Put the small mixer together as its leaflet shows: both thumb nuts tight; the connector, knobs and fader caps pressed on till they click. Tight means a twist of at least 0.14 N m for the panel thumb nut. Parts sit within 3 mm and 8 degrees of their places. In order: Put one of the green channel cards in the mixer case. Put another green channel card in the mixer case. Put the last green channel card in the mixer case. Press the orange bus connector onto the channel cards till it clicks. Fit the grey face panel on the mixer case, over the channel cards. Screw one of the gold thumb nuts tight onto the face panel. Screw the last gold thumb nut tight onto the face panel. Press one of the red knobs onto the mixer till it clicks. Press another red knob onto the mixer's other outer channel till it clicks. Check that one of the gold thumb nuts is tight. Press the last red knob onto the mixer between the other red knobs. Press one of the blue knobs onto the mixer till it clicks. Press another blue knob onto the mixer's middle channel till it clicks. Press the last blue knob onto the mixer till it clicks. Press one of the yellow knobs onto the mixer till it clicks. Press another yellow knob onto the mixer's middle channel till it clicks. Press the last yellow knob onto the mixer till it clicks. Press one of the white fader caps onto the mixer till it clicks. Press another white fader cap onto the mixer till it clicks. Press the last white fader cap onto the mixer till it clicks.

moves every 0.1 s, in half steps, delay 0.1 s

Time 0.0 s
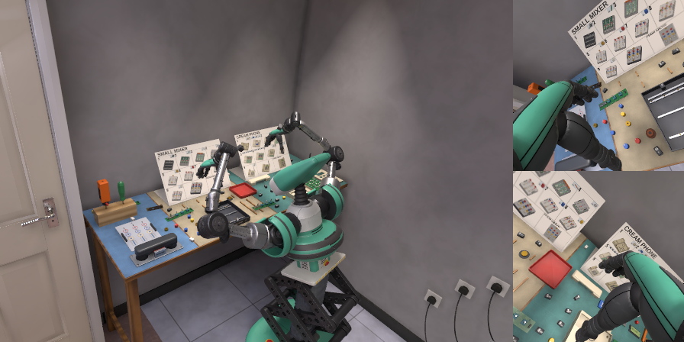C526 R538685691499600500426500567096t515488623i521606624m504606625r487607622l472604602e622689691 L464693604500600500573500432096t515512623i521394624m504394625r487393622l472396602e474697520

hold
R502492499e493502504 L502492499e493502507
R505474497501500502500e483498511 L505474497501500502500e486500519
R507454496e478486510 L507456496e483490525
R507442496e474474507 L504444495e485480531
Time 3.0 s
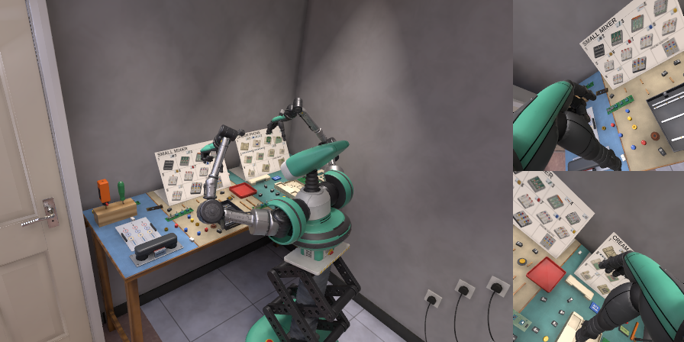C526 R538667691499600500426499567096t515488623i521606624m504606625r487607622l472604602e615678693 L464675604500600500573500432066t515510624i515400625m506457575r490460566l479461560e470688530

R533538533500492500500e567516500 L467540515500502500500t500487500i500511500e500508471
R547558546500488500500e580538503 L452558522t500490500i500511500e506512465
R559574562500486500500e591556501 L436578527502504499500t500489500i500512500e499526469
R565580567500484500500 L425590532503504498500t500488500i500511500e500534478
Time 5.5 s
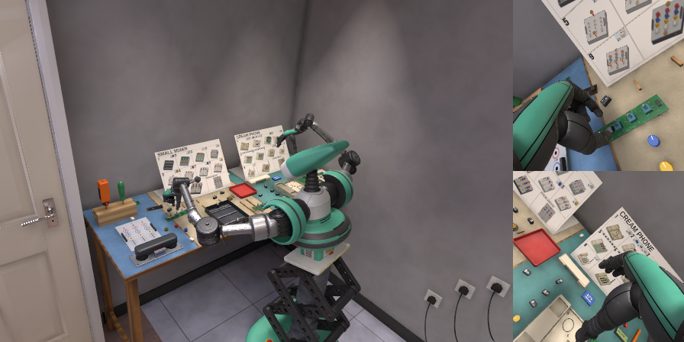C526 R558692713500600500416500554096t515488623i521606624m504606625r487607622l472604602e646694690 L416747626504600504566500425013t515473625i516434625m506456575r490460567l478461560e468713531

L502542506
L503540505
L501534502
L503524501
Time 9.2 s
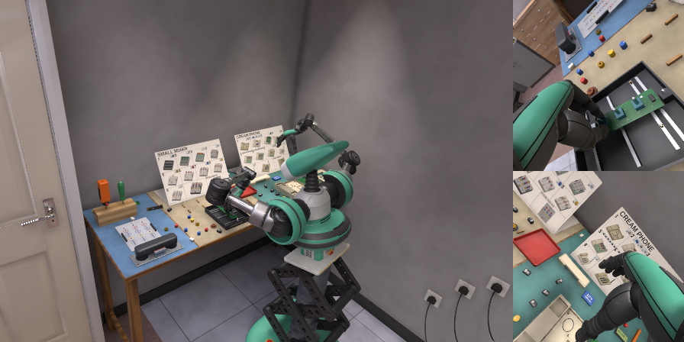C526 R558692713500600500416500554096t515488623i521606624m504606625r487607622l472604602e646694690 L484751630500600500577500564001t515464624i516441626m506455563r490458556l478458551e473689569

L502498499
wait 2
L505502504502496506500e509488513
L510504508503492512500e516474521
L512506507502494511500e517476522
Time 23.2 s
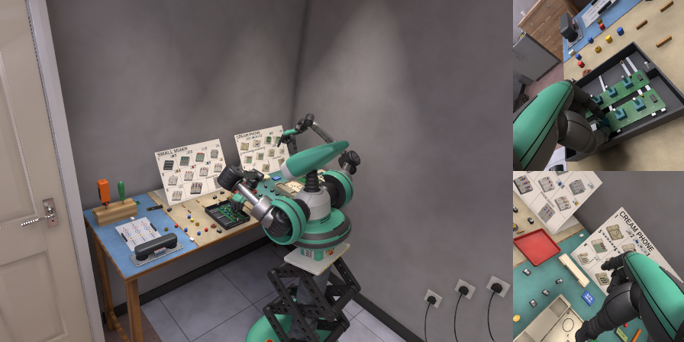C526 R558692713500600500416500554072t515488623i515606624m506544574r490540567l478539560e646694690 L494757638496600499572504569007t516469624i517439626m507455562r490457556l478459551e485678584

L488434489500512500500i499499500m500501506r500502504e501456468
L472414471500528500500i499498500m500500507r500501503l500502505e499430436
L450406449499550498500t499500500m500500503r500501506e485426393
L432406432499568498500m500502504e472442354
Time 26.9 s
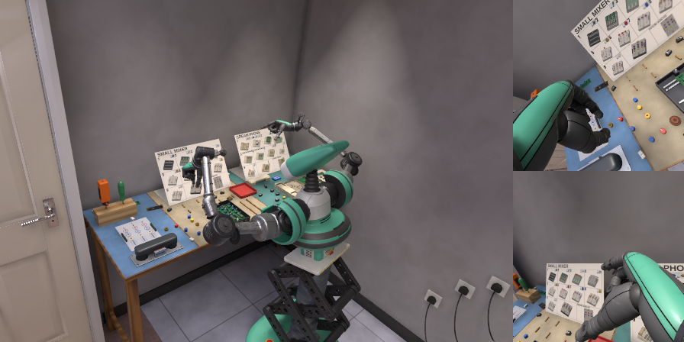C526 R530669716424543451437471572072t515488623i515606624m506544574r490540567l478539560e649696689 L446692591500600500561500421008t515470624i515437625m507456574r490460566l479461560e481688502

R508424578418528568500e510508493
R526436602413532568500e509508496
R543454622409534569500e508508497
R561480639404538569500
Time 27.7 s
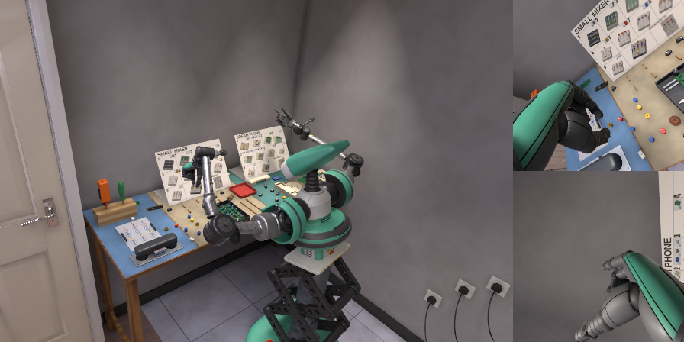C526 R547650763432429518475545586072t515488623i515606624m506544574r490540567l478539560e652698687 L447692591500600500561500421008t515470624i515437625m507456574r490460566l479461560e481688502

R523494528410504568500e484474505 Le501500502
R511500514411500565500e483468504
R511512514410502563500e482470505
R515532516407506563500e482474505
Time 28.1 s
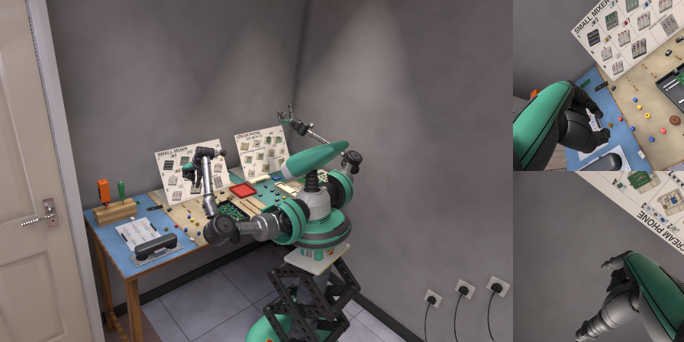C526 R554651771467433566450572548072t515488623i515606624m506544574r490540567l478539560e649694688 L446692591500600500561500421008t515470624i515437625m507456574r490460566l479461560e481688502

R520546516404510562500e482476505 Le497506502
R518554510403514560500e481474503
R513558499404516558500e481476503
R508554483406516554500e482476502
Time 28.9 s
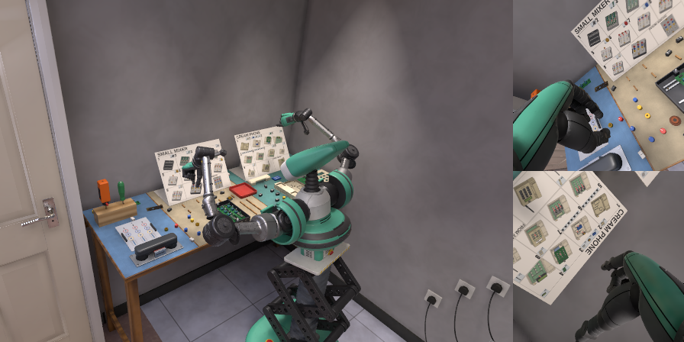C526 R560675768504542591406531489072t515488623i515606624m506544574r490540567l478539560e642685690 L446692591500600500561500421008t515470624i515437625m507456574r490460566l479461560e481689503

R515534476419532533500
R521534489428534528500
R525530498440534522500
R524526501452532517500
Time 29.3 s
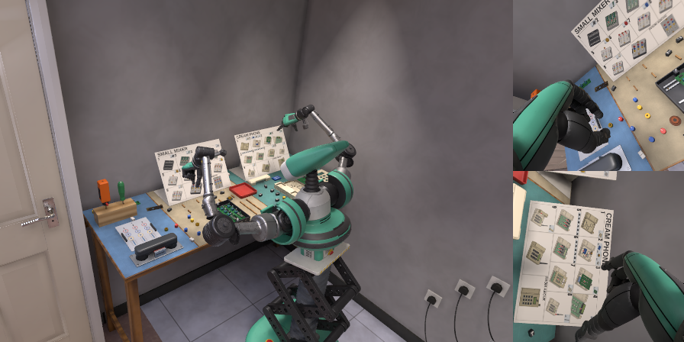C526 R563683762506583555400506502072t515488623i515606624m506544574r490540567l478539560e638684691 L446692591500600500561500421008t515470624i515437625m507456574r490460566l479461560e481689503

R520522501459528514500
R514516500466522510500
R512510500476516506500
R507506500483510504500
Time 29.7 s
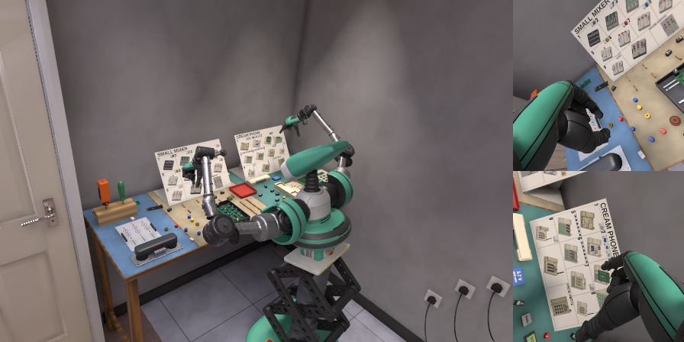C526 R567688761506595529402500520072t515488623i515606624m506544574r490540567l478539560e636684691 L446692591500600500561500421008t515470624i515437625m507456574r490460566l479461560e481689503

R506504501491506504500
hold
hold
hold
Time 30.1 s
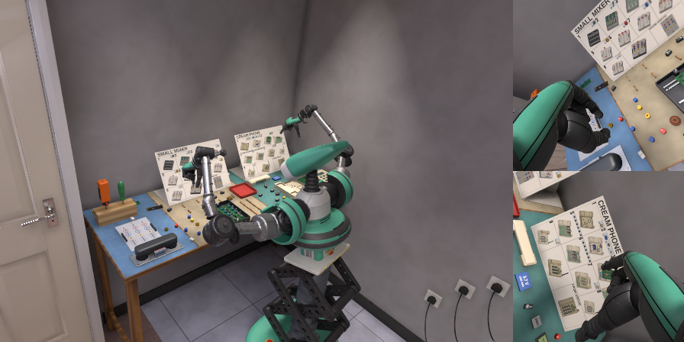C526 R568689761505597523403500523072t515488623i515606624m506544574r490540567l478539560e635684692 L446692591500600500561500421008t515470624i515437625m507456574r490460566l479461560e481689503

B500500501
B502502506
B506507515
B511512527
B516516538
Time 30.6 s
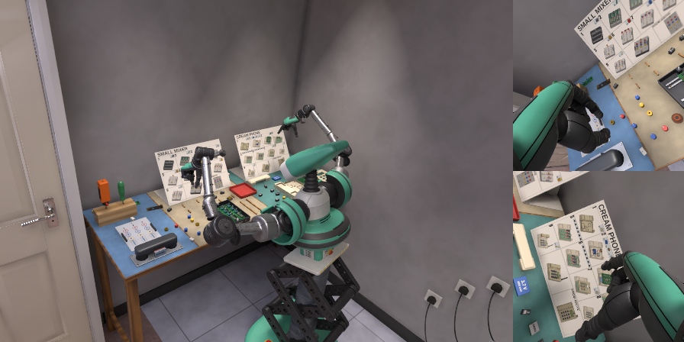C526 R561689760504597523402499521072t515488623i515606624m506544574r490540567l478539560e632684692 L445691587499600499563500422008t515470624i515437625m507456574r490460566l479461560e481689500

B520520548
B523525556
B525529565
B528531572
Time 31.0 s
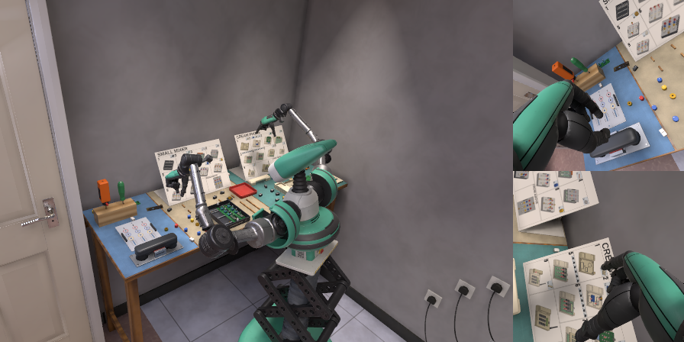C526 R523689753501597524400500507072t515488623i515606624m506544574r490540567l478539560e605684696 L431692566500600499573500432008t515470624i515437625m507456574r490460566l479461560e480689486

B530534578
B532536582
B533538585
B533538586
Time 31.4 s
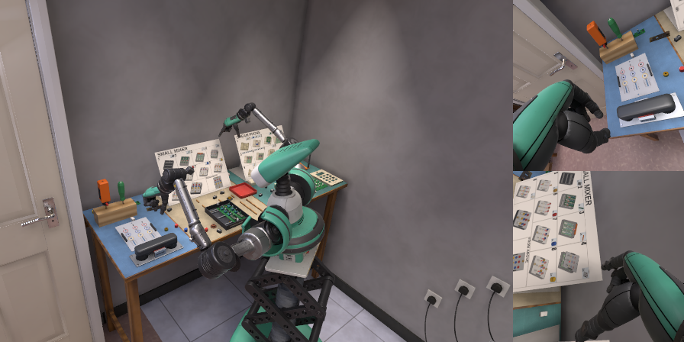C526 R466689732496597524401500485072t515488623i515606624m506544574r490540567l478539560e561684694 L418692529500600499586500450008t515470624i515437625m507456574r490460566l479461560e483689463

B533538586
B532537584
B531536581
B529534576
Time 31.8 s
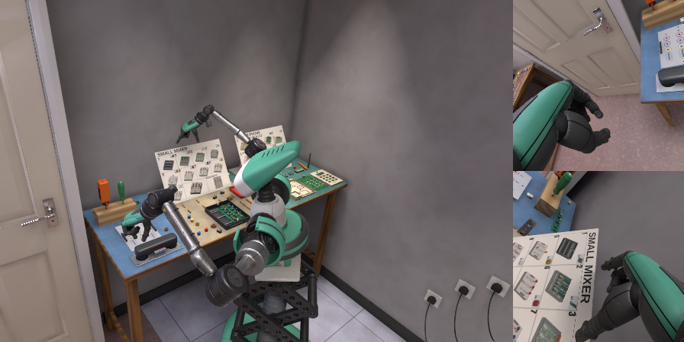C526 R412689694491597522408500462072t515488623i515606624m506544574r490540567l478539560e513683680 L414692486500600500596500471008t515470624i515437625m507456574r490460566l479461560e492689437

B528531570
B525527562
B522523554
B517519545
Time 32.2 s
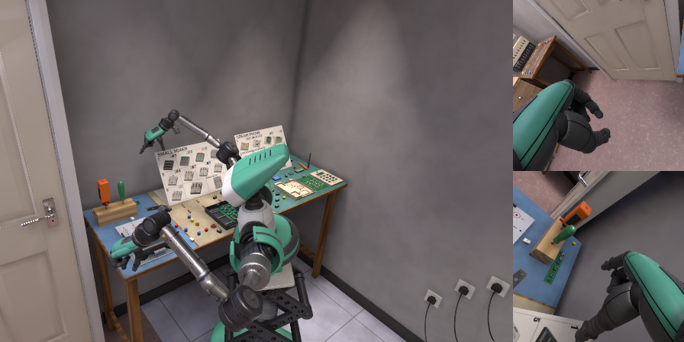C526 R376689656487597520416500445072t515488623i515606624m506544574r490540567l478539560e477683661 L417692452500600500600500490008t515470624i515437625m507456574r490460566l479461560e504689418

B514514534
B509510523
B505505512
hold
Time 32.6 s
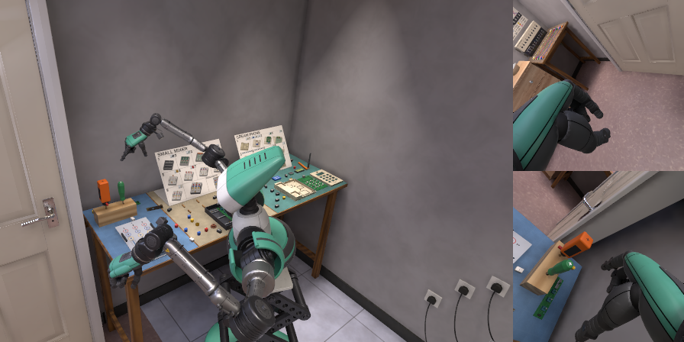C526 R362689636485597519422500438072t515488623i515606624m506544574r490540567l478539560e460683648 L421692436500600500600500499008t515470624i515437625m507456574r490460566l479461560e512689410

hold
hold
hold
hold
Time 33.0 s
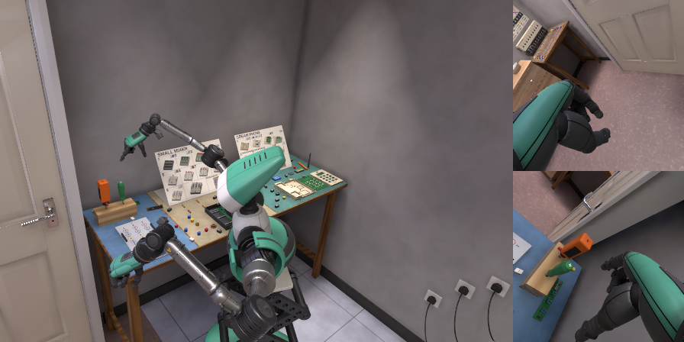C526 R362689637485597519422500438072t515488623i515606624m506544574r490540567l478539560e459684647 L422692437500600499600500499008t515470624i515437625m507456574r490460566l479461560e513689409

R494508502t500504501i500497501
R485522507t500509502i500491502
R468544513t500511501i500489501
R453564516t500513500i500488500
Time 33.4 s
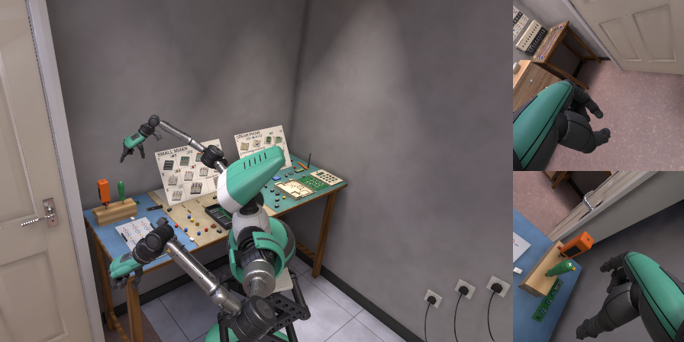C526 R360691637485597519422500438062t515494625i515599626m506544574r490540567l478539560e458684647 L422692436500600500600500499008t515470624i515437625m507456574r490460566l479461560e513689409

R436586520t500510500i500489500
R427600523t500511500i500488500
R424610526t500512500i500487500
R431612526501502502500t500511500i500488500
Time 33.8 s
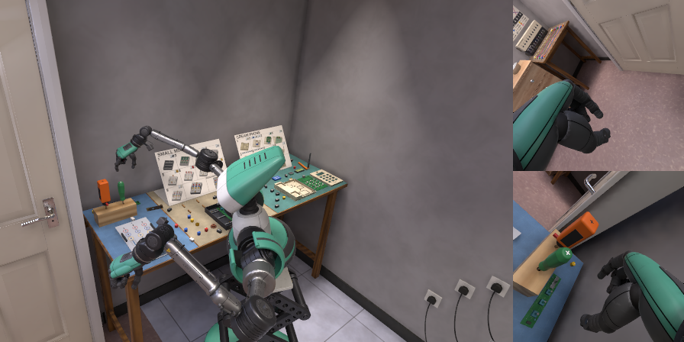C526 R348709641485597518422500437040t515509625i515583625m506544574r490540567l478539560e452688643 L422692437500600500600500499008t515470624i515437625m507456574r490460566l479461560e513689409

R450604518t500510500i500488500
R470590512t500509500i500488500e479528485
R487564506501500502500t500509500i500489500
R497540502t500510500i500495500
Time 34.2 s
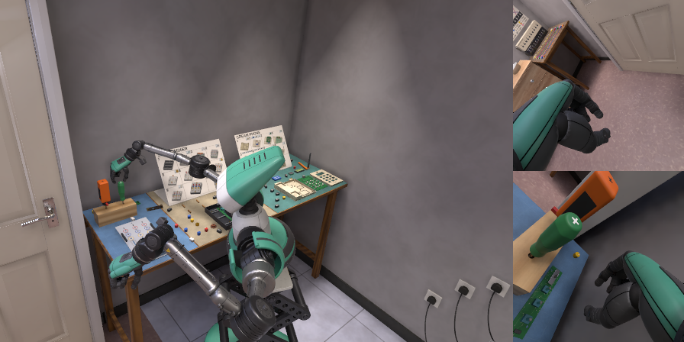C526 R338729644485597519422500438019t515521625i515568626m506544574r490540567l478539560e443694636 L422692437500600500600500499008t515470624i515437625m507456574r490460566l479461560e513689409

R500518500t500503499i500495499
Rt501517495i503481494m500500498r500500498l501500498
Rt500504500i500499500m499500500r500500499l501500500
Rt501509498i501494498m500500499l500500499
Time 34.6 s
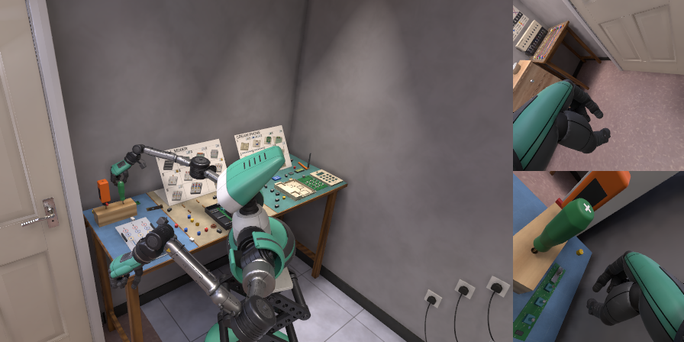C526 R338733645485597519422500438000t516535622i517553623m506544573r490540565l479539559e444696637 L422692437500600500600500499008t515470624i515437625m507456574r490460566l479461560e512689409

R502500499t499494502i498509503m500500501r500500501l500500501
Rt499496501
hold
R500498500
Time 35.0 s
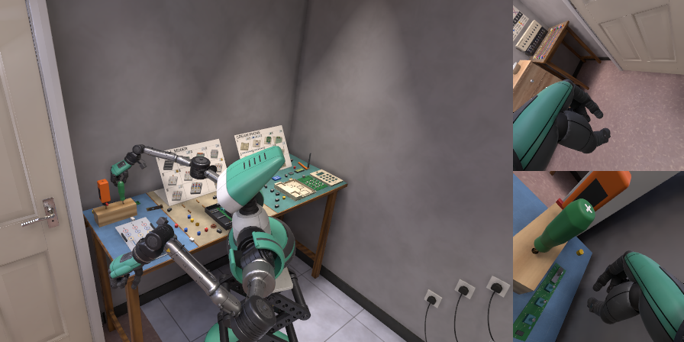C526 R338733644485597519422500438005t515532624i516561625m506544574r490540566l479539560e444696637 L422692437500600500600500499008t515470624i515437625m507456574r490460566l479461560e512689409

R502502499
R502506496
R505516492
R507526488
R512540485
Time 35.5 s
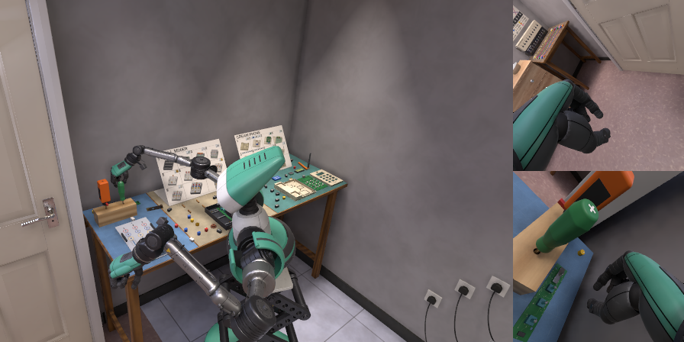C526 R339734644485597519422500438006t515531624i515561626m506544574r490540566l479539560e445697638 L422692437500600500600500499008t515470624i515437625m507456574r490460566l479461560e512689409

R515548479500498500500
R516556477
R516558477500498500500
R512556482
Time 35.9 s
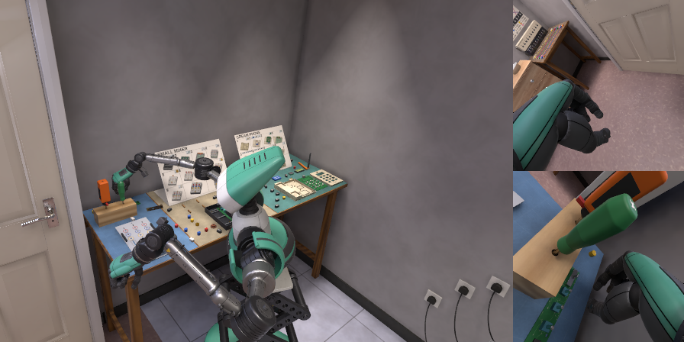C526 R341744640485597519422500437006t515531624i515561626m506544574r490540566l479539560e449700643 L422692437500600500600500499008t515470624i515437625m507456574r490460566l479461560e512689409

R507548488
R502538496
R500526500
R500514500
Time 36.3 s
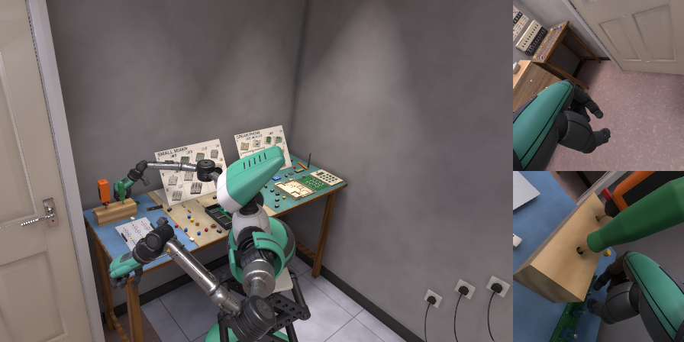C526 R343754637485597519422500437006t515531624i515561626m506544574r490540566l479539560e451704645 L422692437500600500600500499008t515470624i515437625m507456574r490460566l479461560e512689409

Re502494499
hold
hold
hold
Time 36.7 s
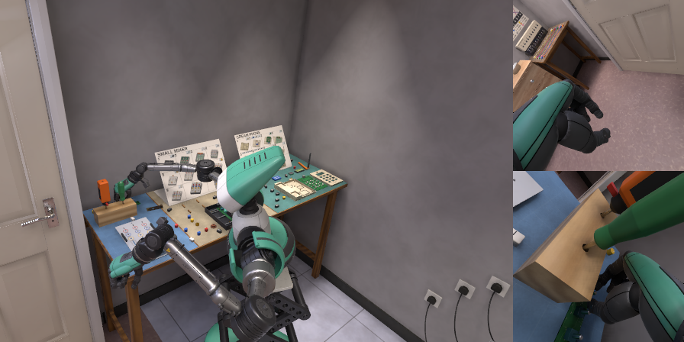C526 R343756637485597519422500437006t515531624i515561626m506544574r490540566l479539560e451703645 L422692437500600500600500499008t515470624i515437625m507456574r490460566l479461560e513688409

Rt500503500i500497500
Rt500505500i500494500
Ri501494500
Rt500504500i501493499
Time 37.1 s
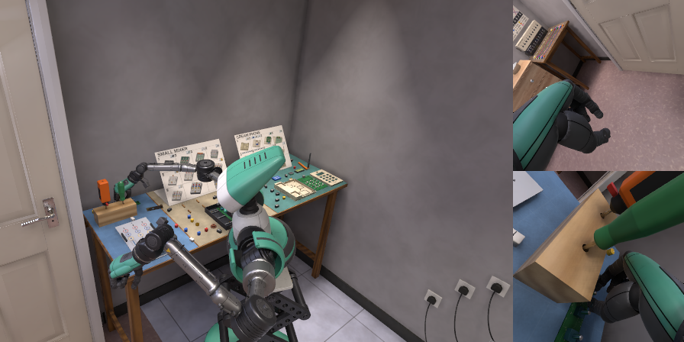C526 R343756637485597519422500437003t515534624i516559626m506544574r490540566l479539560e451703645 L422692437500600500600500499008t515470624i515437625m507456574r490460566l479461560e513688409

Rt500504500i501494499
Rt500504500i500497500
Rt501503499i501496499r500500499l500500499
Rt501507497i501492496m500500497r500500498l500500498
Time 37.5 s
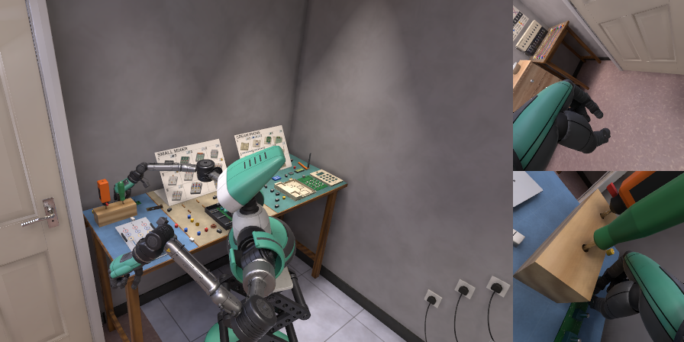C526 R343756637485597519422500437000t515537625i516554626m506544574r490540566l479539560e451703645 L422692437500600500600500499008t515470624i515437625m507456574r490460566l479461560e513688409

R501498502t501509496i502490495r500500497l501500497
R500488500i502491497m500500497r500500497
R500472500t501510497m500500497r500500497l501500497
R499446498i501490497m500500497r500500497
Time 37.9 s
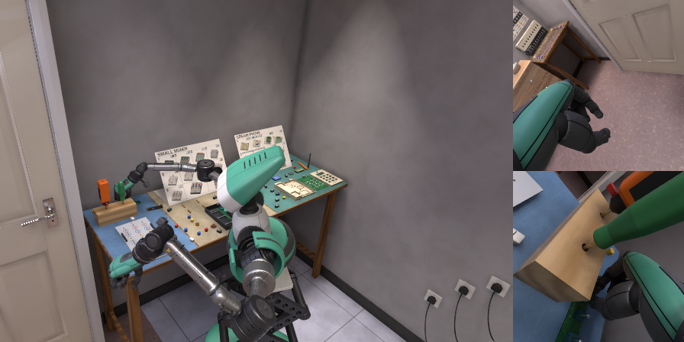C526 R343756638485597519422500437000t515538624i517553625m506544571r490540563l479539557e451703645 L422692437500600500600500499008t515470624i515437625m507456574r490460566l479461560e513688409

R502420499m500500497r500500497l500500498
R502392499m500500497r500500497l500500498
R502376499m500500497l500500498
R500366500m500500497r500501498l500501498e484454479
